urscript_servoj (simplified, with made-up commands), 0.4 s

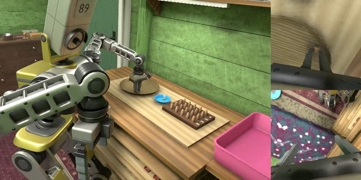R joints 159 75 -131 117 -65 107 -141, 318 -347 254, 0 0 -100, 0 100 0, 110. L joints 65 110 -81 117 -90 75 -29, 246 498 39, -3 2 -100, -60 -80 0, 20. Torso joints 339. Base. Camera 487 -716 636, -18 88 -43, 97 23 6
right: servoj([2.7713, 1.3119, -2.2892, 2.0386, -1.1270, 1.8602, -2.4546])
right: rq_move(0)
left: servoj([1.1262, 1.9231, -1.4093, 2.0388, -1.5692, 1.3022, -0.5137])
left: rq_move(209)
set_torso([0.339])
set_base([0.000, 0.000, 0.0000])

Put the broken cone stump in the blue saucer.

left: servoj([1.1180, 1.9182, -1.4232, 2.0361, -1.5779, 1.2805, -0.5107])
